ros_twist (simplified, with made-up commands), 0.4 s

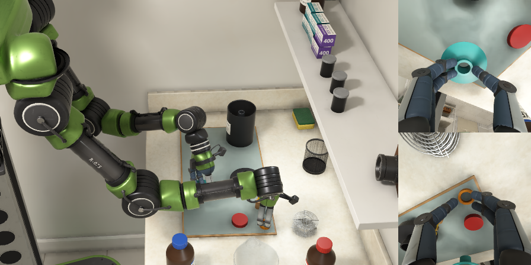R 652 -289 43, 0 0 -100, -62 -78 0, 24, tips 0 -21 146, 12 20 147, -12 20 147. L 493 -143 86, 0 0 -100, 21 -98 0, 26, tips 0 22 145, 12 -22 146, -12 -21 146. Base. Camera 104 -1242 1304, 25 72 -65, 95 -32 1

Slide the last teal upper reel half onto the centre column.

right_twist: {linear: {x: 0.000, y: 0.000, z: 0.000}, angular: {x: 0.00, y: 0.00, z: 0.00}}
right_gripper: {position: 0.024}
right_thumb: {thumb_x: 0.000, thumb_y: 0.000, thumb_z: 0.000}
right_index: {index_x: 0.000, index_y: 0.000, index_z: 0.000}
right_middle: {middle_x: 0.000, middle_y: 0.000, middle_z: 0.000}
left_twist: {linear: {x: 0.138, y: 0.157, z: 0.118}, angular: {x: 0.00, y: 0.00, z: 0.00}}
left_gripper: {position: 0.012}
left_thumb: {thumb_x: 0.000, thumb_y: 0.000, thumb_z: 0.000}
left_index: {index_x: 0.000, index_y: 0.000, index_z: 0.000}
left_middle: {middle_x: 0.000, middle_y: 0.000, middle_z: 0.000}
cmd_vel: {linear: {x: 0.000, y: 0.000}, angular: {z: 0.000}}
